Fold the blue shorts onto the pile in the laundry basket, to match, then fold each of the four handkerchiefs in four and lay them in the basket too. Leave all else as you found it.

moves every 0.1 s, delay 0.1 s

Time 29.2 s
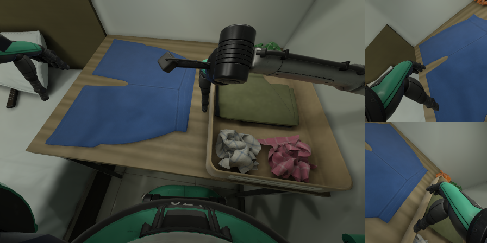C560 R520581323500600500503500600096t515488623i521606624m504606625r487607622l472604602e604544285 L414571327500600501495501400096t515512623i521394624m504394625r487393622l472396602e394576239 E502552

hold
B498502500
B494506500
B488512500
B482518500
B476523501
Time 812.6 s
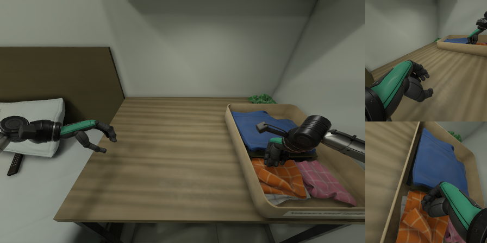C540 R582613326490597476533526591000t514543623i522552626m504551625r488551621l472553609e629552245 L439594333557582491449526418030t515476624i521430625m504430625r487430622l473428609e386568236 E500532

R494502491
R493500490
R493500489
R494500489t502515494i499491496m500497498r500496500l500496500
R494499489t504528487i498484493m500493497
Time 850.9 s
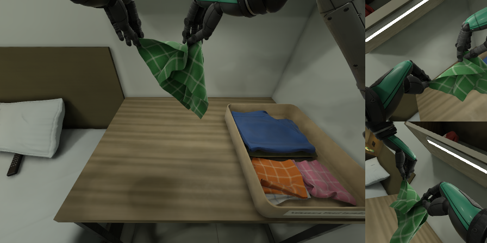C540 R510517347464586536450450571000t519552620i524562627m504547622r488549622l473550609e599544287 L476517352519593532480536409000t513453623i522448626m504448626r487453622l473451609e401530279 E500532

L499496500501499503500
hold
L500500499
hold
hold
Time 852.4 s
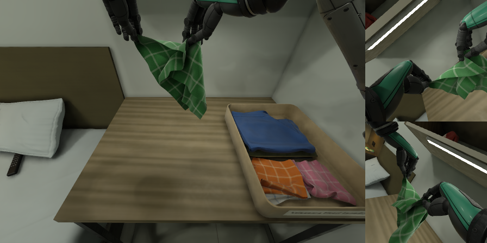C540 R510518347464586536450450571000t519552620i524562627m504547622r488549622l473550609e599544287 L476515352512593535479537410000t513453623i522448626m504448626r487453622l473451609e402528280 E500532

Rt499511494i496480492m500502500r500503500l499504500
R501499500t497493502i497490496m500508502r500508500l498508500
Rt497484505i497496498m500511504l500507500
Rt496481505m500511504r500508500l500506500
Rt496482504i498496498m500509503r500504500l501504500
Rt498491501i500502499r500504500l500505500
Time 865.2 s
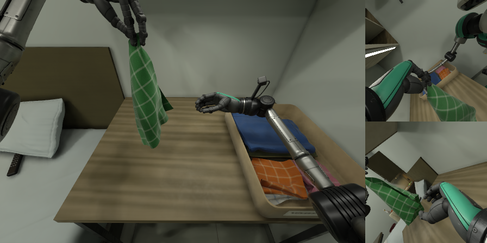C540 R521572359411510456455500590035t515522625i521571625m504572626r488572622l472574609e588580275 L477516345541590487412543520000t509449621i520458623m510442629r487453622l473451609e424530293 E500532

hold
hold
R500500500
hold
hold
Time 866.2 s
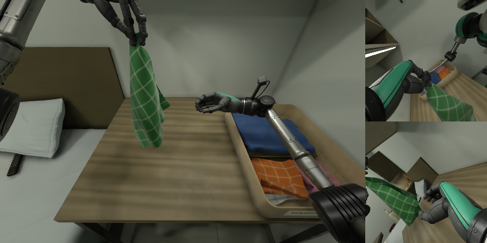C540 R521572359411510456456500590035t515522625i521571625m504572626r488572622l472574609e588580276 L477516345541590487412543520000t509448621i520459622m510442629r487453622l473451609e423530293 E500532

hold
hold
hold
hold
hold
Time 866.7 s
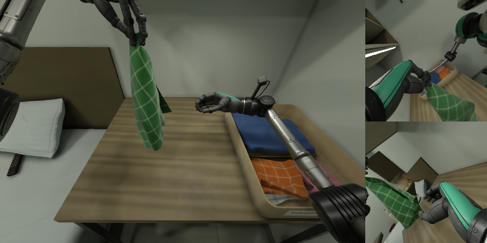C540 R521572359411510456456500590035t515522625i521571625m504572626r488572622l472574609e588580276 L477516345541590487412543520000t509448621i520459622m510442629r487453622l473451609e423530293 E500532

hold
hold
hold
hold
hold
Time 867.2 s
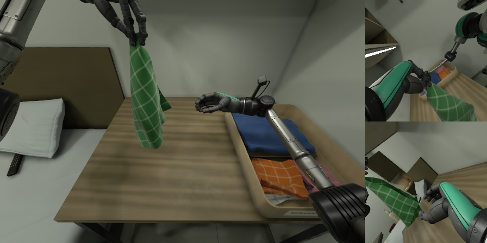C540 R521572359411510456456500590035t515522625i521571625m504572626r488572622l472574609e588580276 L477516345541590487412543520000t509448621i520459622m510442629r487453622l473451609e423530293 E500532

hold
hold
hold
hold
hold
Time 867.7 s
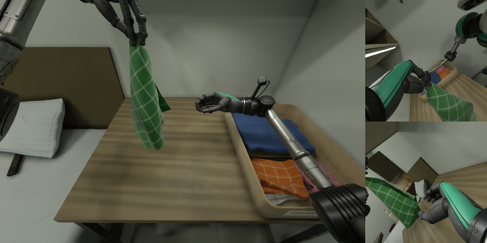C540 R521572359411510456456500590035t515522625i521571625m504572626r488572622l472574609e588580276 L477516345541590487412543520000t509448621i520459622m510442629r487453622l473451609e423530293 E500532

hold
hold
hold
hold
hold
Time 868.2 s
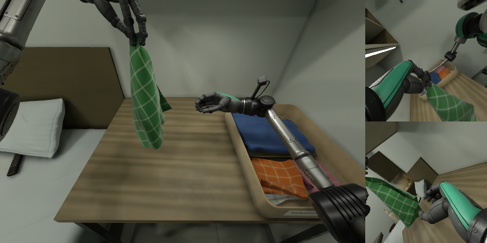C540 R521572359411510456456500590035t515522625i521571625m504572626r488572622l472574609e588580276 L477516345541590487412543520000t509448621i520459622m510442629r487453622l473451609e423530293 E500532

hold
hold
hold
hold
hold
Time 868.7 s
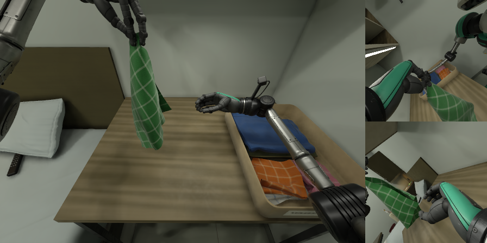C540 R521572359411510456456500590035t515522625i521571625m504572626r488572622l472574609e588580276 L477516345541590487412543520000t509448621i520459622m510442629r487453622l473451609e423530293 E500532

hold
hold
hold
hold
hold
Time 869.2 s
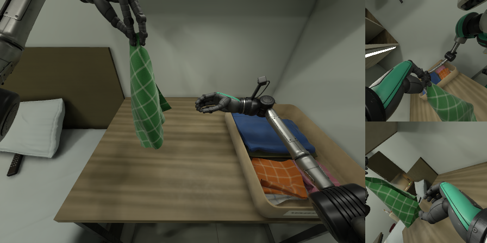C540 R521572359411510456456500590035t515522625i521571625m504572626r488572622l472574609e588580276 L477516345541590487412543520000t509448621i520459622m510442629r487453622l473451609e423530293 E500532

hold
hold
hold
R491498499500505499500t500501500
R482497499500510498500m500499500r500499500l500499500
R478497498501512497500i500499500
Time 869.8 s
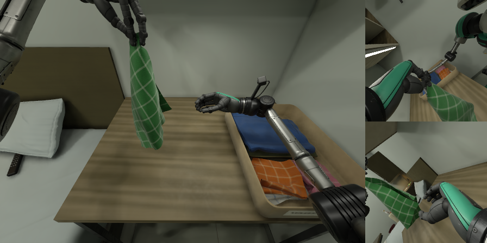C540 R520572359410511458458500591035t515522625i521571625m504572626r488572622l472574609e588581275 L477516345541590487412543520000t509448621i520459622m510442629r487453622l473451609e423530293 E500532

R478496498501512497500t500501500i500501500e508506489
R478496498501512498500i500499500
R478496498500512498500i500501500m500499500r500499500l500499500
R478496498501512498500t500501500i500498500
R480496498501511498500
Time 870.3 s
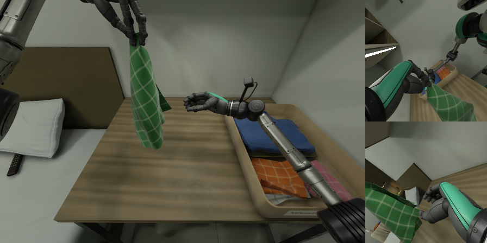C540 R508570359404515479479501598033t515523625i521571625m504571626r488571622l473573609e592584269 L477516345541590487412543520000t509448621i520459622m510442629r487453622l473451609e423530293 E500532

R487498498
R496498499500502500500
R500500500
hold
hold
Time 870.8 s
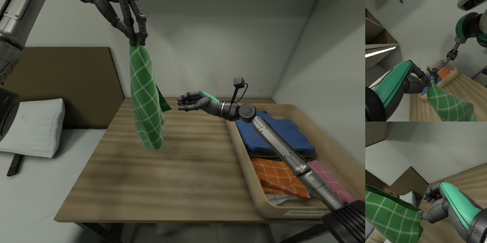C540 R502569359402517489489500599031t515524625i521570625m504570626r488570621l473572609e593585268 L477515345541590487412543520000t509448621i520459622m510442629r487453622l473451609e424530293 E500532

hold
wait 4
R494500499
R488502498
R485502498
R485502499t500501500m500499500r500499500l500499500
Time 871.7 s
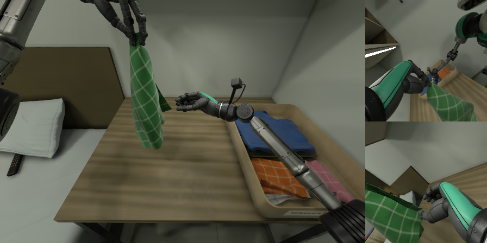C540 R500570358402517489488500599031t515524625i521570625m504570626r488570622l473572609e592585268 L477515345541590487412543520000t509448621i520459622m510442629r487453622l473451609e423530293 E500532

R485502498
R486503498
R486502498
R487503498
R491502499
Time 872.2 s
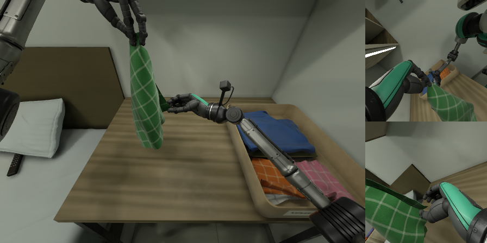C540 R492571358402517489488500599030t515524625i521570625m504569626r488569621l473572609e588586270 L477515345541590487412543520000t509448621i520459622m510442629r487453622l473451609e424530293 E500532

hold
hold
Rt500503500i500498500m500496500r500498500l500497500
Rt500504499i500499500m500498499r500497500l500496500
R500499499t501514497i500494499m500496499r500497500l500497500
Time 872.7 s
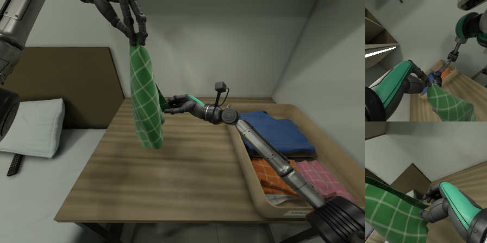C540 R490572357402517489489500599028t515526625i521569625m504567626r488568621l473570609e587586270 L477515345541590487412543520000t509448621i520459622m510442629r487453622l473451609e423530293 E500532

Rt500502500i500497500m500499500
Rt500507498i500496499m500497499
Rt499495501i500501500m500500501
Rt500502500i500499500m500499500r500496500l500496500
Rt501512497i500494499m500497499
Rt500500501i500498501m500497500
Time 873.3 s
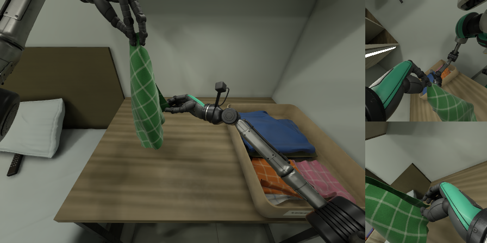C540 R490572357402517489489500599019t515531623i521565625m504565625r488565621l473568609e587586270 L477515345541590487412543520000t509448621i520459622m510442629r487453622l473451609e424530293 E500532

Rt500500501i500501500m500499500
Rt501507498i500496499m500496499r500496500l500496500
Rt500500501i500497500m500496500r500497500
Ri500498501
Ri500499501
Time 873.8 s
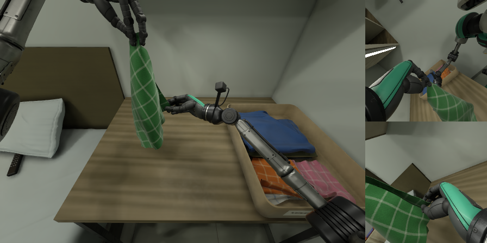C540 R490572357402517489489500599004t516541622i521559624m504560624r488560622l473562609e587586270 L477515345541590487412543520000t509448621i520459622m510442629r487453622l473451609e424530293 E500532

Rt500506498i500497499r500496500l500496500
Rt500501500i500498500m500498500r500498500l500498500
Rt500504500i500496500m500496500r500495500l500495500
Rm500495500r500495500l500495500
Ri500496500m500495500l500495500
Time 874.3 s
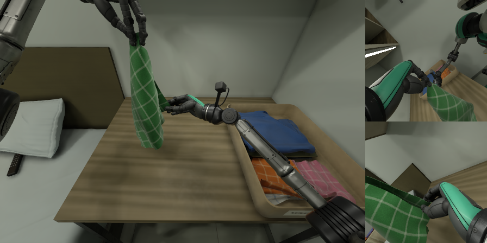C540 R490572357402517489489500599003t515539624i521558625m504557625r488557622l473558609e587586270 L477515345541590487412543520000t509448621i520459622m510442629r487453622l473451609e424530293 E500532

Rt500503500i500496500m500495500r500495500l500494500
Rt500504500i500496500m500495500r500495500l500495500
Rt500505500i500495500m500495500r500495500
Rt500506500i500494499m500495500
Rt500507499i500492498
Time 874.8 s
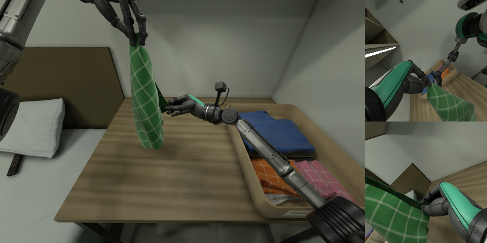C540 R490572357402517489489500599000t515540625i521554626m504550626r488549622l472550610e587586270 L477515345541590487412543520000t509448621i520459622m510442629r487453622l473451609e424530293 E500532

Rt502517494i499489496m501494497
Rt504532486i498483493m501491495
Rt506545477i497475488m502487492
Rt506543478
Ri496479489m502487493
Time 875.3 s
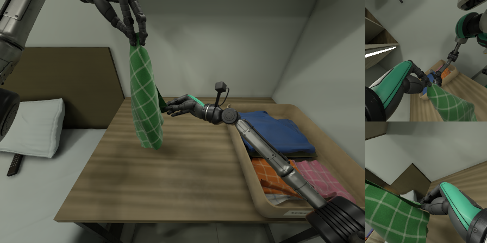C540 R490572357402517489489500599000t514543625i523549625m503549626r488547622l473549609e587586270 L477515345541590487412543520000t509448621i520459622m510442629r487453622l473451609e424530293 E500532

Rt507541478i496478489
hold
hold
hold
hold
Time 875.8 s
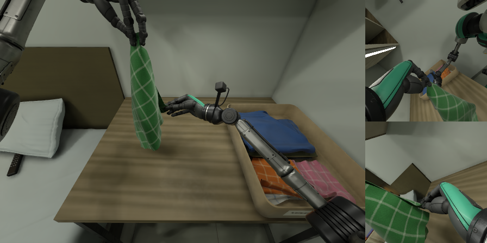C540 R490572357402517489489500599000t514544625i522549625m504549627r488547622l473549609e587586270 L477516345541590487412543520000t509448621i520459622m510442629r487453622l473451609e424530293 E500532

hold
hold
hold
hold
hold
hold
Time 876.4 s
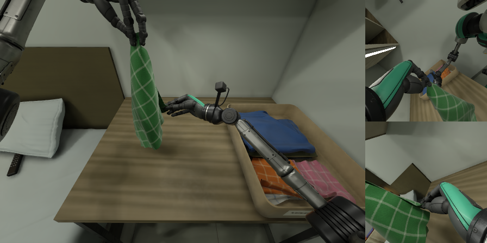C540 R490572357402517489489500599000t514544625i522549625m505549627r488547622l473549609e587586270 L477515345541590487412543520000t509448621i520459622m510442629r487453622l473451609e424530293 E500532

hold
Ri496478489
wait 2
R506494501502501496500 L495501501500497499500
R511488501504501491500 L491503503499495499500
R513485501504501489500e517484507 L488505504498494498500
